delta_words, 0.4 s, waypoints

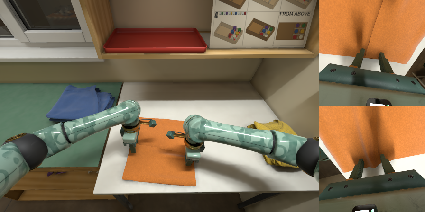R 123 578 256, 1 100 -1, 8 1 100, 48. L -113 574 306, -2 99 -11, -7 -11 -99, 42. Base. Head 0 46. Camera 1360, 0 72 70, 100 0 0

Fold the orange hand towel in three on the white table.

R left 20 up 1 away 62 tipaway 1 L right 18 down 2 away 34 tipaway 6 tipright 1 B500500500
